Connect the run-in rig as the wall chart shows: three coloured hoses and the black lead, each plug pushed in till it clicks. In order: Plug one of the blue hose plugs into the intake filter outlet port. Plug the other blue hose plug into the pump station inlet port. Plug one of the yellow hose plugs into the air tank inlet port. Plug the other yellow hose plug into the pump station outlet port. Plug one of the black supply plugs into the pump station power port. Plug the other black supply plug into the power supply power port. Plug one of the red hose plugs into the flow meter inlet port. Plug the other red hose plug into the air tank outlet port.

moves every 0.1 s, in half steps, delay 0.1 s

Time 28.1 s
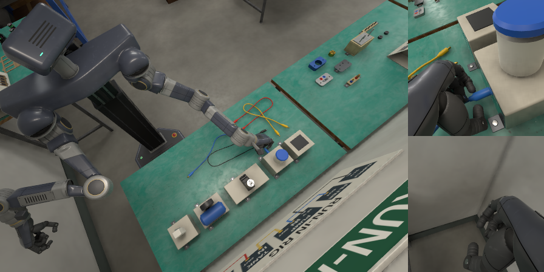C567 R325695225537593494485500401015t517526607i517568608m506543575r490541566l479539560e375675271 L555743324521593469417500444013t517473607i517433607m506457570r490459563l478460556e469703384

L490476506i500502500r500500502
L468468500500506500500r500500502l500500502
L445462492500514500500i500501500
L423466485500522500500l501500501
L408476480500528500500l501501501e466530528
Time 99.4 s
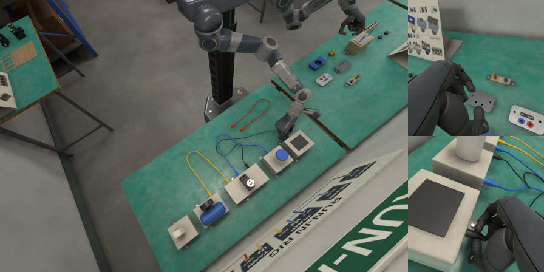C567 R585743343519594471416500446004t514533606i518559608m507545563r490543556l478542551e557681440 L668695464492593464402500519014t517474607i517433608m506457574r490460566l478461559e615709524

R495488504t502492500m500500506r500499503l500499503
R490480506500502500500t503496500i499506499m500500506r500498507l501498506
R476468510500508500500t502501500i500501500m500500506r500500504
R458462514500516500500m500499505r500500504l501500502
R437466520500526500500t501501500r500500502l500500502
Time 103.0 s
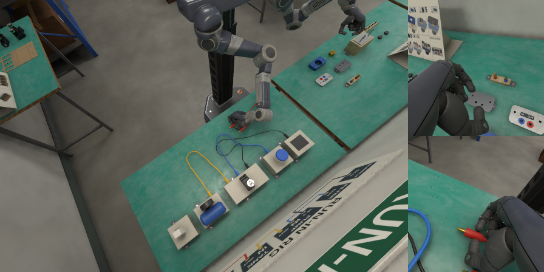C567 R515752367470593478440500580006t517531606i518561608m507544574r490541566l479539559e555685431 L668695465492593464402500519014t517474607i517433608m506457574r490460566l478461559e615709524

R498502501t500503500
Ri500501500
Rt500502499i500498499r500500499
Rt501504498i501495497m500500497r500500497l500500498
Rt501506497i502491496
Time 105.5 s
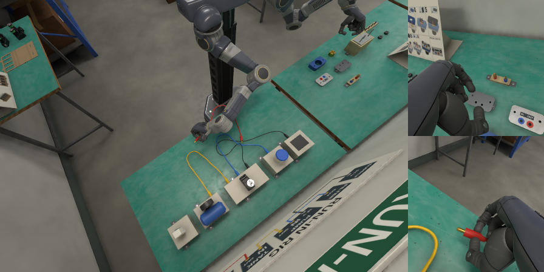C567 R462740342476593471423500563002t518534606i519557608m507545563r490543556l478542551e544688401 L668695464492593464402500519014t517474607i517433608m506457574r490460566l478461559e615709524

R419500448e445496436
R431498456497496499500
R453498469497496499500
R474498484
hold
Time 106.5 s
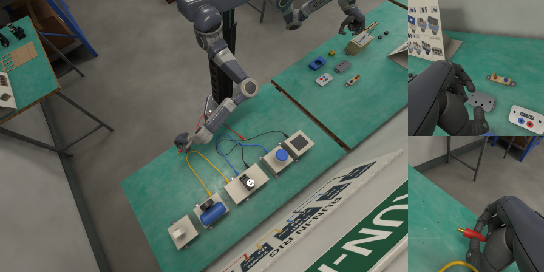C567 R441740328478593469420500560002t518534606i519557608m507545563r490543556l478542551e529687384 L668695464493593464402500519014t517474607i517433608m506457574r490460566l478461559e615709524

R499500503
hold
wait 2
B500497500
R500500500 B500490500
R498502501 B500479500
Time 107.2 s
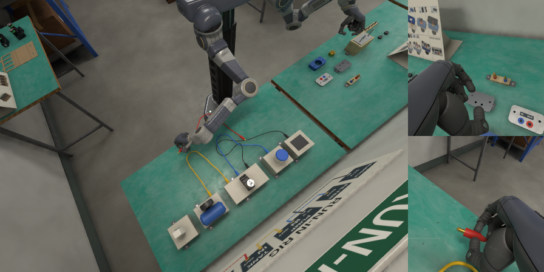C567 R441739328478592469420500560002t518534606i519557608m507545563r490543556l478542551e529687384 L668695464492593464402500519014t517474607i517433608m506457574r490460566l478461559e614709524

B500467500
B500457500
B500449499
B500442499
B500438500
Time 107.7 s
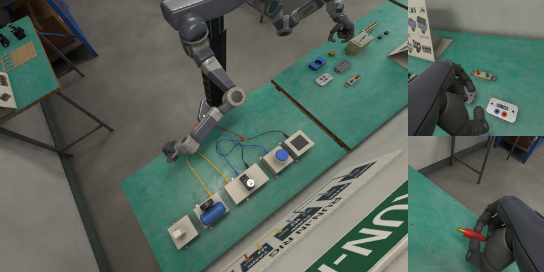C567 R423740316478593470420500560002t518534606i519557608m507545563r490543556l478542551e513688373 L650695451492593464402500520014t517474607i517433608m506457574r490460566l478461559e599709512

B500435500
B500435499
B500436499
B500440500
B500445500
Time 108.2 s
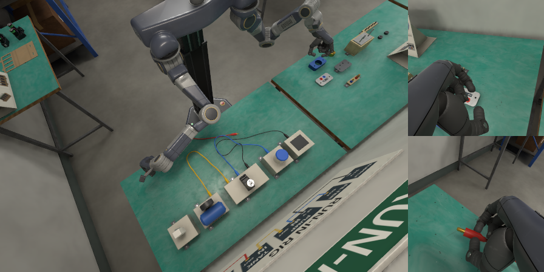C567 R397740297478593470420500560002t518534606i519557608m507545563r490543556l478542551e485688353 L624695432492593464402500520014t517474607i517433608m506457574r490460566l478461559e570709492

B500452500
B500461499
B500471500
B500482500
hold
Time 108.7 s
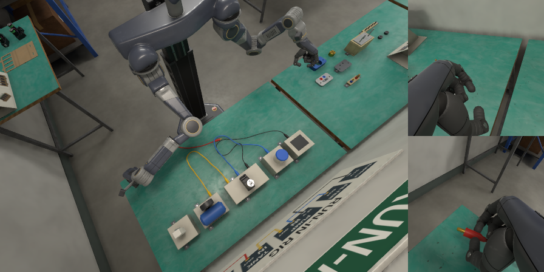C567 R376740283478593470420501560002t518534606i519557608m507545563r490543556l478542551e465688339 L603694418493593464402500520014t517474607i517433608m506457574r490460566l478461559e550709478

hold
hold
hold
hold
hold
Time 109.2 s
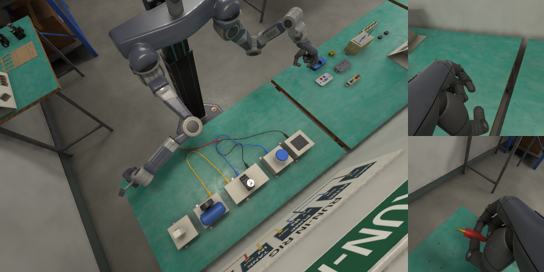C567 R376740282477593469420500560002t518534606i519557608m507545563r490543556l478542551e463688338 L603695418492593464402500520014t517474607i517433608m506457574r490460566l478461559e549709477

hold
R509498494500492500500
R520496486500482500500
R532494472500470500500
R540492460500460500500
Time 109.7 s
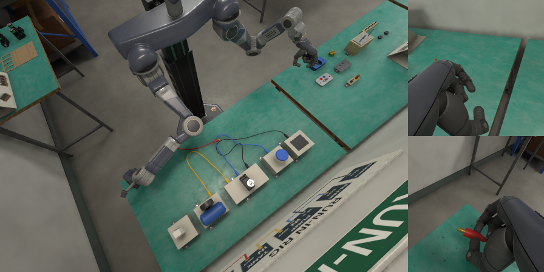C567 R379739280480593468415500552002t518534606i519557608m507545563r490543556l478542551e465688339 L603695417492593464402500520014t517474607i517433608m506457574r490460566l478461559e549709477

R548492453500454500500e524494518
R550492452500452500500e523490515
R552492452500452500500e520490513
R552492452500452500500e517490510
R555492455500452500500e516488509
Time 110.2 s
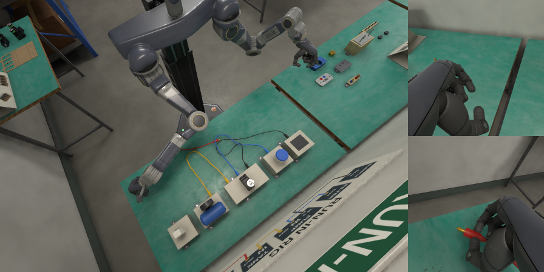C567 R391738268494593463401500516002t518534606i519557608m507545563r490543556l478542551e471686344 L603695417492593464402500520014t517474607i517433608m506457574r490460566l478461559e549709477

R563496458500452500500
R576500464500454500500t502514494i503485490
R588504467502458499500
R592508472502460499500e521492520
R589512476502462499500
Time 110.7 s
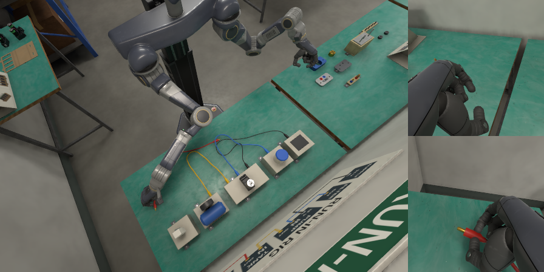C567 R415737256511593466405500469002t518534607i518556608m507545563r490543556l478542551e475685348 L603695417492593464402500520014t517474607i517433608m506457574r490460566l478461559e549709477

R577518476500468500500
R560522478500474500500
R538520483500482500500
R520514490500488500500
R507508497
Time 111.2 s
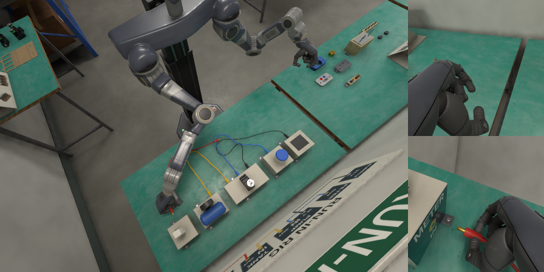C567 R432743251518594470415500447002t518534607i518556608m507545563r490543556l478542551e477685351 L603695417492593464402500520014t517474607i517433608m506457574r490460566l478461559e549709477

hold
hold
hold
R506496489502492499500
R515496479504484500500
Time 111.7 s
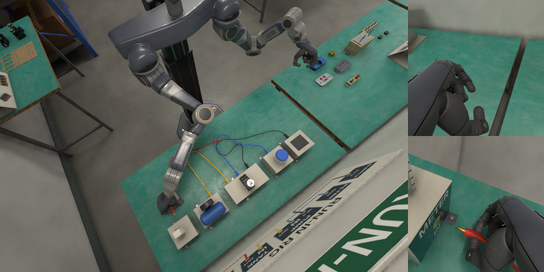C567 R433743250519594471417500445002t518534607i518556608m507545563r490543556l478542551e477686351 L603695417492593464402500520014t517474607i517433608m506457574r490460566l478461559e549709477

R515496477504488500500e492486480
R513498480e493490483
R509498484e494496490
R506500489e493502494
R503498492e496500495
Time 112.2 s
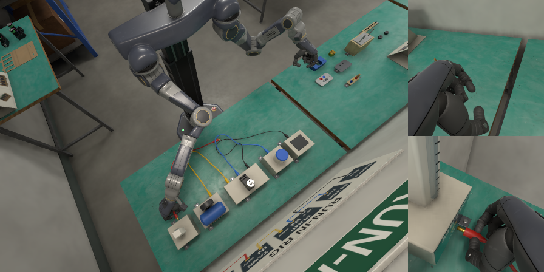C567 R437743245521594474420501439002t518534607i518556608m507545563r490543556l478542551e475684347 L603695417492593464402500520014t517474607i517433608m506457574r490460566l478461559e549709477

R502500495e496500495
R504500494e497500497
R504500494e497500497
R503498497e497500499
Re500498500
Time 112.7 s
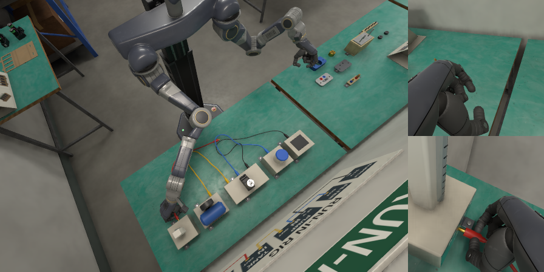C567 R438743243521594474420501440002t518534607i518556608m507545563r490543556l478542551e474684346 L603695417492593464402500520014t517474607i517433608m506457574r490460566l478461559e549709477

hold
hold
R503498497t501517491i504483487
R505498496500502500500t503524484i506477480r500500501
R508498493498504501500t503526483i506476479
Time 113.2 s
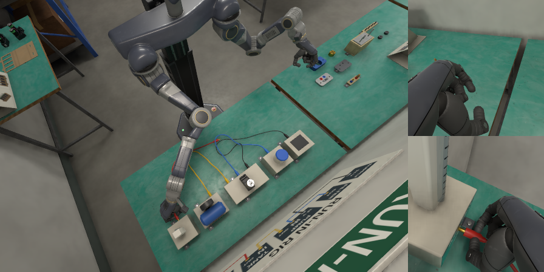C567 R438743243521594474420501440002t518534607i518556608m507545563r490543556l478542551e474684346 L603695417492593464402500520014t517474607i517433608m506457574r490460566l478461559e549709477

R512498491498504501500t504526483i506475479
R513496489500506500500r499500499
R512498487500508500500
R516496485499506498500
R519496482499506498500
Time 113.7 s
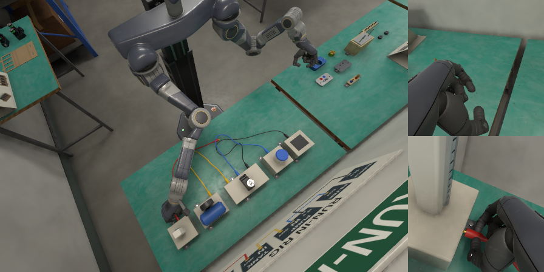C567 R440743242518595473416500445001t516535606i518557609m507545563r490543556l478542551e473684345 L602695417492593464402500520014t517474607i517433608m506457574r490460566l478461559e549709477

R521496481500506500500
R522496480498506501500t507526482i506475480
R521498481
hold
hold
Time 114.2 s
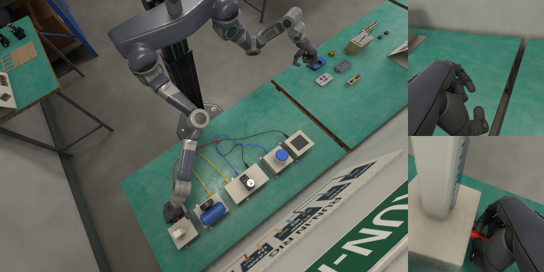C567 R441743240516595472413500450000t513536606i518557609m507545563r489543556l478542551e472685344 L602695418492593463402500520014t517474607i517433608m506457574r490460566l478461559e549709477

hold
R511498489499490498500
R505498491499484498500t506520488i505479486
R502500495499482498500t502507496i502492496
R500500496500484500500t499499500i500501500e504490499
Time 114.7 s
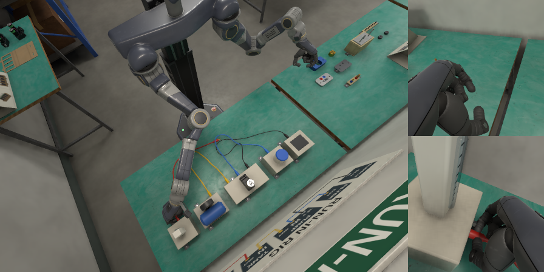C567 R441743240519594473417501444001t514536606i518557609m507545563r489543556l478542551e472684344 L603695418492593464402500520014t517474607i517433608m506457574r490460566l478461559e549709477

R501500497500490500500t499498500i500502500
Rt499497501i499503500
Rt500496500i499504500
R498498501500498500500t502490500i499510499m500499505r500498504l501498502
R497488503t503491500m500499506r500499503l501497503
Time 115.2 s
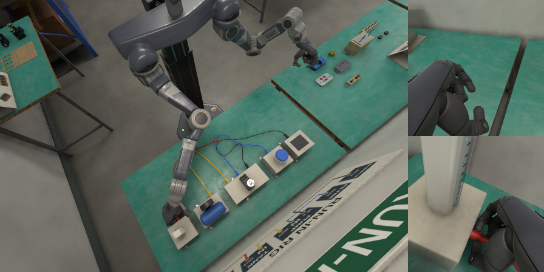C567 R441743240520594474420501439007t513531606i518562609m507545563r489543556l478542551e473683344 L603695417492593464402500520014t517474607i517433608m506457574r490460566l478461559e549709477

R500478511t503496500i499505499m500500506r500498507l501498505
R505468528500496500500t503501500m499500506r500500504
R513464549500488500500i500499500m499499505r500499503l500500503
R525468570499482498500r500500502e547482554
R534478587499476498500m500500502r500500502l500500502e549486571
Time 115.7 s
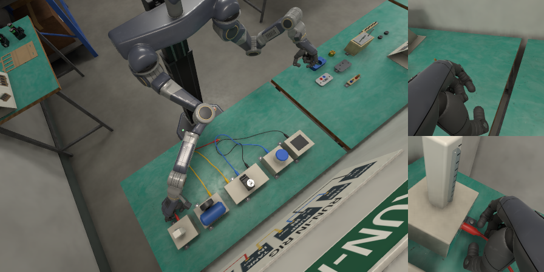C567 R443736247522594475424500435015t517526606i517568608m506544573r490541562l478539557e478681349 L603695417492593464402500520014t517474607i517433608m506457574r490460566l478461559e549709477

R536488598500468500500r500500502
R535494600502462499500r500500502l501500502
R535498600501460497500
R536500598499458498500
R538500597499458498500r500499501
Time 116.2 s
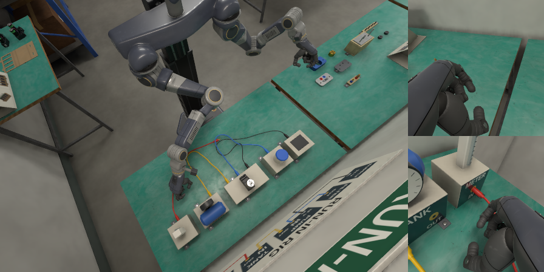C567 R454733274530594483449501414015t517526606i517568608m506544574r490541565l479539559e488683372 L603695417492593464402500520014t517474607i517433608m506457574r490460566l478461559e549709477

R541500593501458497500e496530577
R544500590501458497500e492526572
R545502588501456497500e487526570
R547502587501456497500
R548502584501458497500
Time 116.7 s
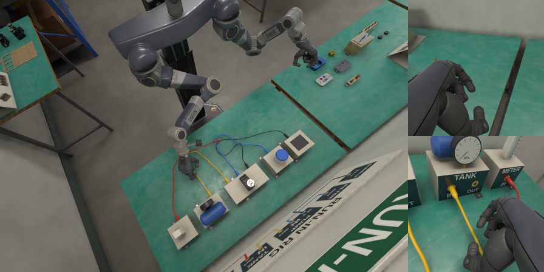C567 R466733300536593495486500401015t517526606i517568608m506544574r490540566l479539559e486691394 L603695417492593464402500520014t517474607i517433608m506457574r490460566l478461559e549709477

R550502583501458497500
R549502582502458499500
R539508588502460499500e476504565
R527518595501464497500
R512530592501472497500
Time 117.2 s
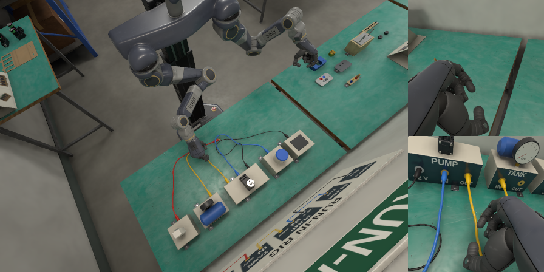C567 R479734324536593509524500403015t517526606i517568608m506544574r490540566l479539559e479695413 L603695417492593464402500520014t517474607i517433608m506457574r490460566l478461559e549709477

R500540582502478499500
R492538561502484499500
R491528542502490499500
R494514522
hold
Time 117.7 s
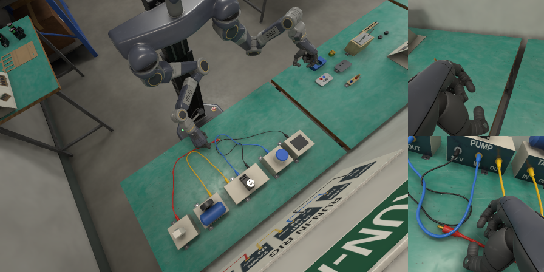C567 R479743342535593515540500408015t517526606i517568608m506544574r490540566l479539559e470694429 L603695417492593464402500520014t517474607i517433608m506457574r490460566l478461559e549709477

hold
R506518493t500504500i500495499
R515536490500502500500t500502500i500497499
R512538491t500503500i500497500
R501532497t500500499i500499500
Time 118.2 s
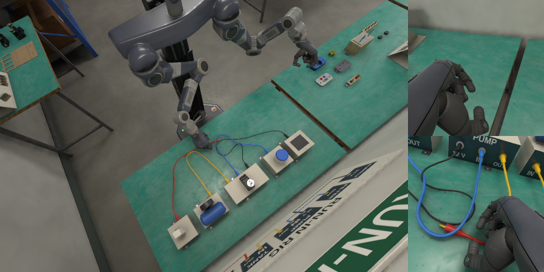C567 R481748340535593515539500408011t517529606i517565608m506544574r490540566l479539559e470695429 L603695417492593464402500520014t517474607i517433608m506457574r490460566l478461559e549709477

R498524501t500503499i500496499m500500498r500501498l500501498
R498516501t500503500i501495500m500500501r501500500l500500501
R496508501t500503501m500500501l500500501
R498502501t500503501i500496501r500500501
Ri500495500
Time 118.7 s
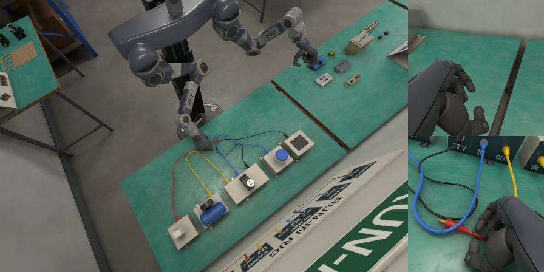C567 R481753340535593515539500408005t517532606i518561608m506544574r491540566l479539560e469696429 L603695417492593464402500520014t517474607i517433608m506457574r490460566l478461559e549709477

Rt500503500i500495500
Rt500503500i501494500
R496500500t500503500i501495500
R487500499t500503500i501495499
R477498496t500503500i501494499
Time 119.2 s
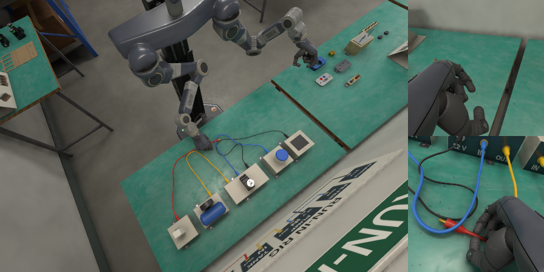C567 R481753340535593515539500408000t517536607i519554609m506544574r490540566l479539560e469696429 L603695417492593464402500520014t517474607i517433608m506457574r490460566l478461559e549709477

R467498493t500504499
R459498495t500501499i500497498
R454498499t501505497i501495496m500500498r500500499l500500498
R453498501i501494496m500500497r500500497l501500497e503510481
R458500503500498500500e516502474
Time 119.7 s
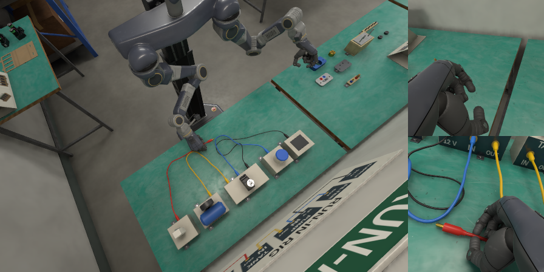C567 R472752339535593515539500408000t517536607i519553609m506544574r490540566l479539560e467700426 L603695417492593464402500520014t517474607i517433608m506457574r490460566l478461559e549709477

R467500502m500500497r500500497l501500497e512502480
R481500501m500500497r500500497e503504490
R492500501m500500497l500500498
Rm500500497r500500497l500500498
Rm500500497l500501498
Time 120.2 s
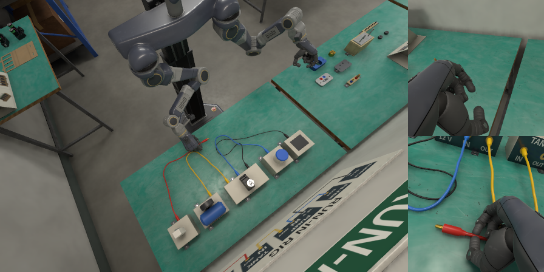C567 R466752339534593515539500408000t518536607i519553609m506544569r490540561l479539555e469701422 L603695417492593464402500520014t517474607i517433608m506457574r490460566l478461559e549709477

R498500501l500500498
Rt500502498i500499497m500500501r500500501l501500500
R498502501t500497499i499507498m500500505r500501503l500500502
Rt500493500i498512499m500500506r500500504l500500506
Rt500491501i498512500m500501504r500499503
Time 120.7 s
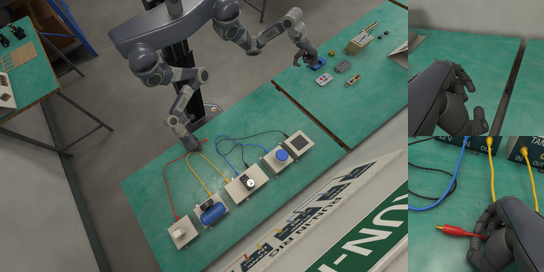C567 R466753340534593515539500408000t517535606i519556607m506544570r490540561l479540555e469701422 L603695417492593464402500520014t517474607i517433608m506457574r490460566l478461559e549709477

Rt500494501m500500502r500499503
Rm500500502
Rr500500502
Rr500501501
Rm500500501r500501501
hold
R504500505500496500500
R513498510500490500500i500499500
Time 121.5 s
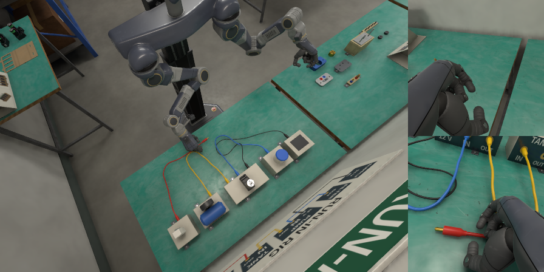C567 R466753340534593515539500408013t518528607i517567608m506544574r490540566l479539559e469701422 L603695417492593464402500520014t517474607i517433608m506457574r490460566l478461559e549709477

R520498513499486498500
R523498515499486498500
R520498513500488500500
R515500511500490500500
R507500508500494500500
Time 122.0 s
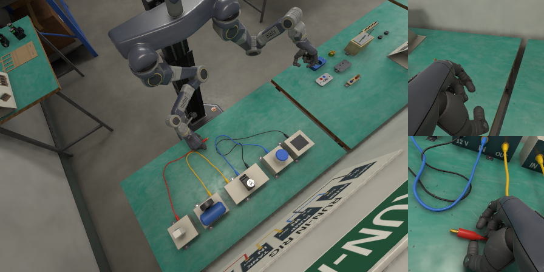C567 R471752343533593518549500413013t518528607i517566608m506544574r490540566l479539559e468701425 L603695417492593464402500520014t517474607i517433608m506457574r490460566l478461559e549709477

hold
hold
hold
R499496498500486500500
R500494500500476500500t500504500i501496500
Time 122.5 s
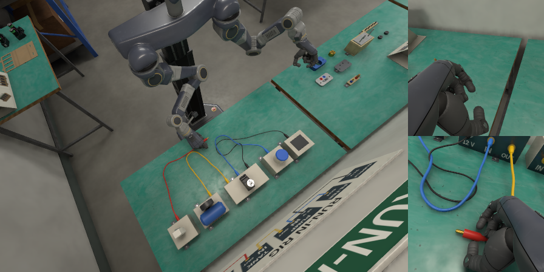C567 R472752344532593520553500415013t518528607i517566608m506544574r490540566l479539559e468700425 L603695417492593464402500520014t517474607i517433608m506457574r490460566l478461559e549709477

R498498501500482500500t500505500i501495500
R498502501i501495500
Ri500495500
Rt500502500i500495500
R498502501i500495500
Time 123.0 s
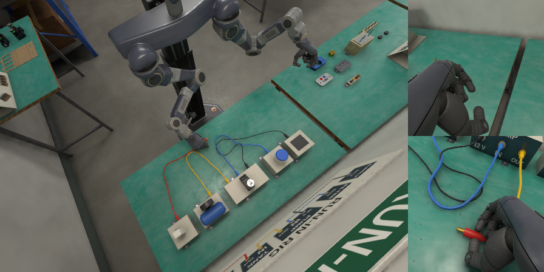C567 R472752344529593523562500421005t518532607i518561608m506544574r490540566l479539559e464705422 L603695417492593464402500520014t517474607i517433608m506457574r490460566l478461559e549709477

Rt500498500
Rt500501498i500498498m500500499
R496502501t501505497i501495497m500500497r500500497l500500498
Rt501509496i501494496
Rt501507497m500500497l501500497
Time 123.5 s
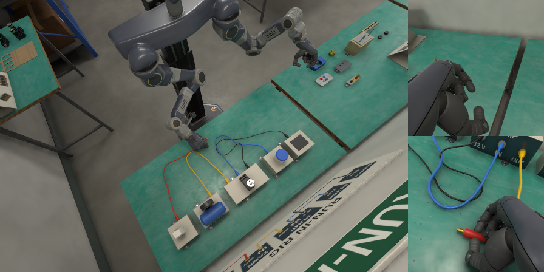C567 R472752344529593523561500421003t518533606i519557607m506544573r490540565l479540559e464705422 L603695417492593464402500520014t517474607i517433608m506457574r490460566l478461559e549709477

Rt500508497i501492497m500500497r500500497
Rm500500497l501501498
R497500499m500500497r500500497l500500498
R500492496i502492496m500500497r499500497l500500498
R503480490
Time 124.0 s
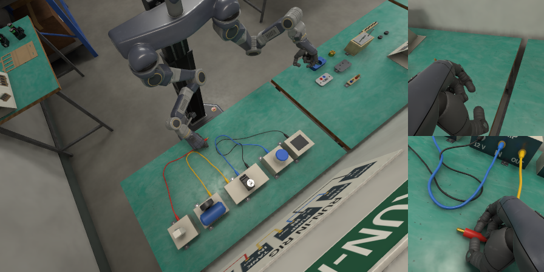C567 R472752344529593523561500421002t518534606i518557608m507544568r491540560l479540555e464705422 L603695417492593464402500520014t517474607i517433608m506457574r490460566l478461559e549709477

R504464477499506498500m500500497r500501497l500501498
R502454461499514498500
R498452434500526500500t501507496m500500497r500501498l500501498
R492456415500538500500
R485464412500544500500
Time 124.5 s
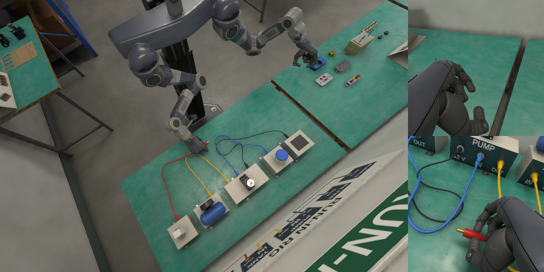C567 R473742332532593519549500413002t518534606i520557608m507544564r490541557l478541552e465708416 L603695417492593464402500520014t517474607i517433608m506457574r490460566l478461559e549709477

R479472420500548500500m500501499r500501499l500501499
R476484432497550499500
R475492441497550499500
R475498443500548500500r499502499
R477500442501548502500
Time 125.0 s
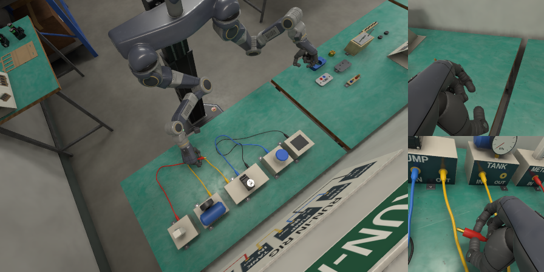C567 R468737311538593502506500400002t518534606i520557608m507545563r490542556l478542551e473705406 L603695417492593464402500520014t517474607i517433608m506457574r490460566l478461559e549709477

R478502440501550502500
R478500440498550501500
R478500440498550501500
R480500439500550500500
R483500436500548500500
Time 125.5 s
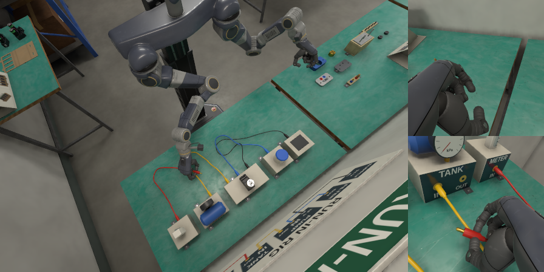C567 R463737294534593486460501408002t518534606i520557608m507545563r490543556l478542551e484694398 L603695417492593464402500520014t517474607i517433608m506457574r490460566l478461560e549709477

R485500435501548502500
R486506437501546502500
R488510438498544501500
R491518443498538501500
R492524452500532500500
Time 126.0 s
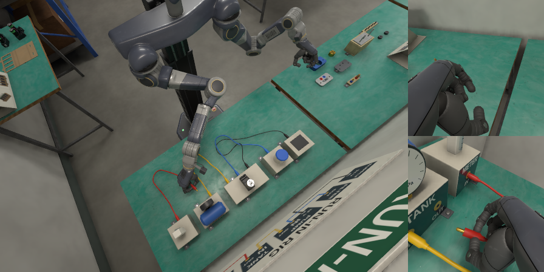C567 R460739276525593473426501433002t518534606i520557608m507545563r490543556l478542551e492679382 L603695417492593464402500520014t517474607i517433608m506457574r490460566l478461559e549709477

R492522464500524500500
R495516476500516500500
R496508491500508500500
hold
hold
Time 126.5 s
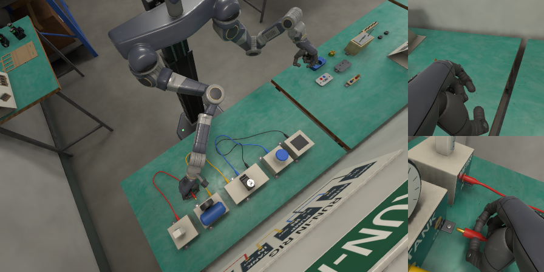C567 R459743268520593470416501446002t518534606i520557608m507545563r490543556l478542551e490681373 L603695417492593464402500520014t517474607i517433608m506457574r490460566l478461559e549709477

R496500501t502507497i501491494
hold
hold
R496500501
hold
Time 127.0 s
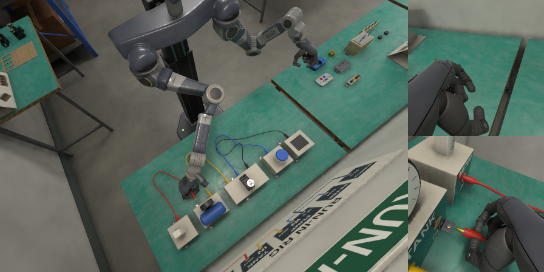C567 R459743268520593470416501446002t519534606i520557608m507545563r490543556l478542551e489681373 L603695417492593464402500520014t517474607i517433608m506457574r490460566l478461559e549709477

R496500501
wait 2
R505498490503498503500
R513498480504496505500
R515498477
R512500480e497496482
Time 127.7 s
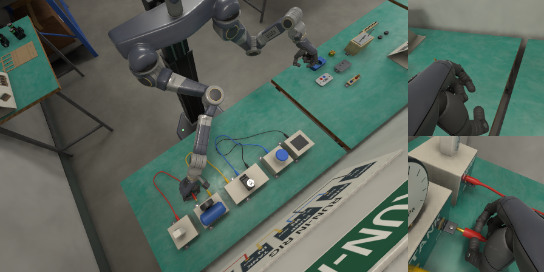C567 R460743266519594472417500444002t519534606i520557608m507545563r490543556l478542551e489681371 L603695417492593464402500520014t517474607i517433608m506457574r490460566l478461559e549709477

R509500486
R507498491
R503498492
R502498493
R503498492
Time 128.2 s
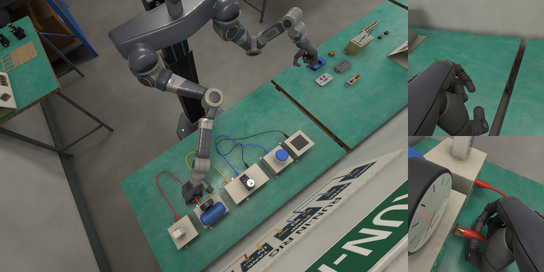C567 R463743262519594472417500444002t519534606i520557608m507545563r490543556l478542551e488681368 L603695417492593464402500520014t517474607i517433608m506457574r490460566l478461559e549709477

R504500494
R503500497
hold
R501498497
hold
